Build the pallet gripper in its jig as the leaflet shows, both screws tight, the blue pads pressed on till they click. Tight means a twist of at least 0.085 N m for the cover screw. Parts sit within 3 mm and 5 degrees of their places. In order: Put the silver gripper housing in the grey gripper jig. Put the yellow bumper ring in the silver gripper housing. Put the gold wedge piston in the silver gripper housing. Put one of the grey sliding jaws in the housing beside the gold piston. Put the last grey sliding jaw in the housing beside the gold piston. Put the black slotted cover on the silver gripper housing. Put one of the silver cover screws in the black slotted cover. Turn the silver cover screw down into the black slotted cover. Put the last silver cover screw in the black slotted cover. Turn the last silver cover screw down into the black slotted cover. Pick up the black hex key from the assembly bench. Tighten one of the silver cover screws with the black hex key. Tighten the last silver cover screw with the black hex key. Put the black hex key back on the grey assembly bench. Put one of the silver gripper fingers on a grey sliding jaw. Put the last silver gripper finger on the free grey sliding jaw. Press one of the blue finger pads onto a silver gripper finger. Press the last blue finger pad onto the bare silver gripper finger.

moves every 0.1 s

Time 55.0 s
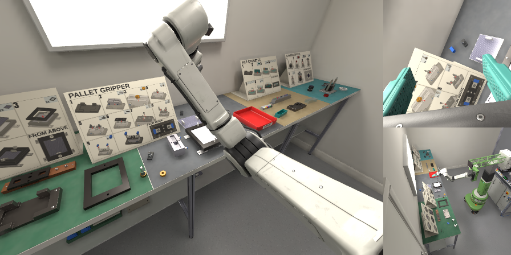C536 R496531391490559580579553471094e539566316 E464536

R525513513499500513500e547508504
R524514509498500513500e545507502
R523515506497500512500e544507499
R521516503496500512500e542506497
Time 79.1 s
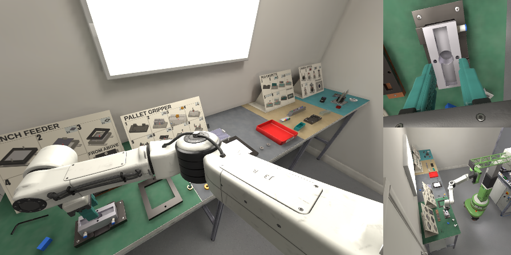C536 R421622304500600500550500414038e507556305 E464536

R500500500500500500540e499496501
hold
hold
hold
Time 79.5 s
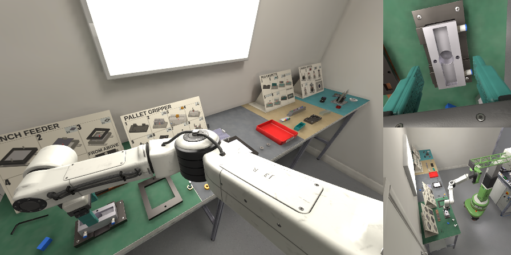C536 R421622304500600500550500414074e506555305 E464536

hold
hold
R500510500498500502500
R500520501497500505500
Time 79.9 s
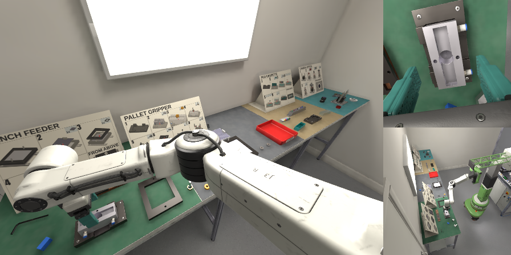C536 R421624304499600499550500414078e507556305 E464536

R500525501497500505500
R499523500
R499519499
R500513500500500501500
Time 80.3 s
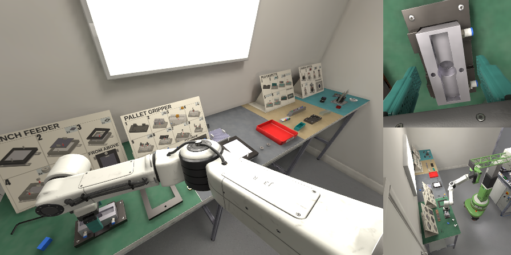C536 R420633304495600496550499414078e509562304 E464536

R501507500
hold
hold
R500499500500500500460
R500499500500500500460
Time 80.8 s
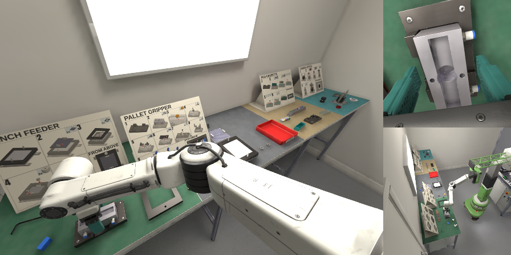C536 R421635304494600496550500414078e509563304 E464536

R500499500500500500460
hold
R500500500500500500460
R500500500500500500460
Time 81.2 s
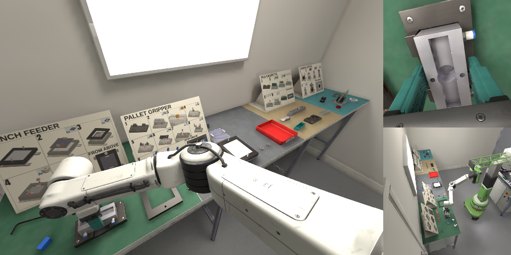C536 R421635304494600496550500414053e509563304 E464536

R500500500500500500460
R500499500500500500490
R500499500500500500490
R500499500500500500490
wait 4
R500499500501500499500
R501498500
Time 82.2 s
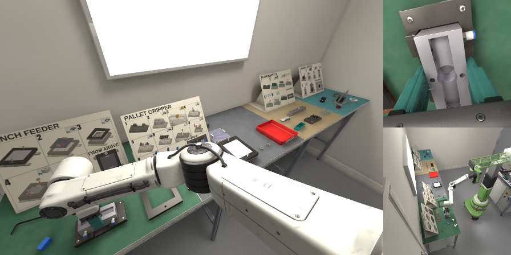C536 R421635304494600496550500414050e509563304 E464536

R501498500501500498500
R501498501501500498500
R501498501501500498500
hold
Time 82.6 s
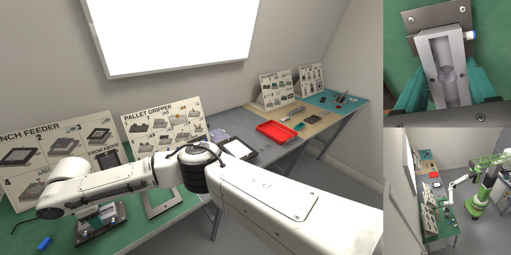C536 R421635305497600498551500414050e508563303 E464536

R501499500501500498500
R500500500
R500501500501500499500
R500501499501500499500
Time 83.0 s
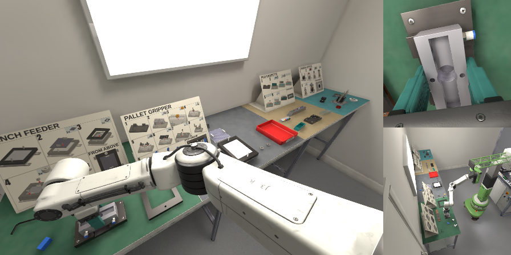C536 R421636305499600499551500414050e507563302 E464536

R500500499501500498500
R500501500
hold
R500500500
hold
R500500500500500500500
hold
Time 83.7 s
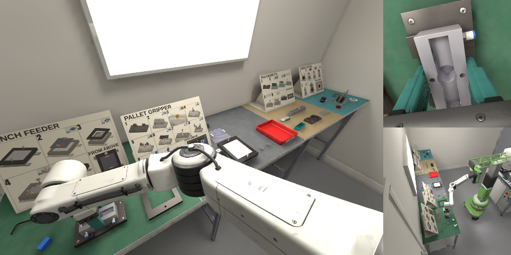C536 R421636305501600500551500414050e505562301 E464536

R500500500500500500514
R500500500500500500509
hold
hold
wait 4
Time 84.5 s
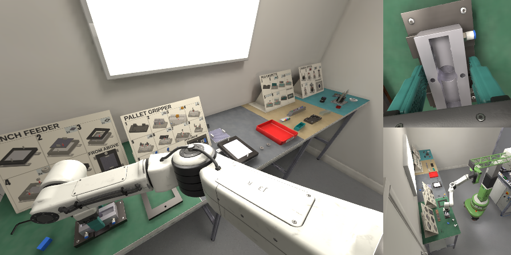C536 R421636305501600500551500414059e505562301 E464536

R500487499e502491505
R502474500e504485509
R508465503501498499500e509482513
R517466505501494498489e513484516
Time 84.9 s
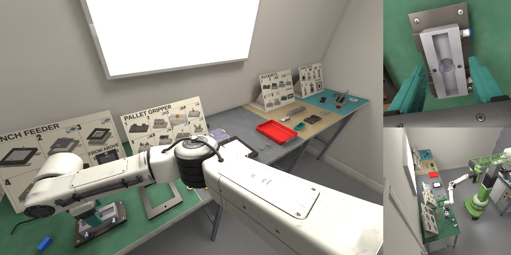C536 R422628305501600501552500414059e507558305 E464536

R530477509502490496500e523488519
R543490514504486494500e530491521
R550497516505484493500
R553499517506483493500
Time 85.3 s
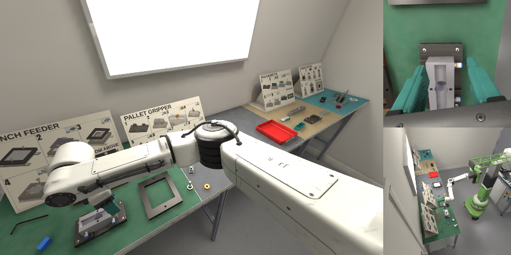C536 R438621310507600507567500425049e519553313 E464536

R553499517506482493500
R553499517506482493500e541491516
R553499517507483494500e542488515
R553499518508483495500e544488513
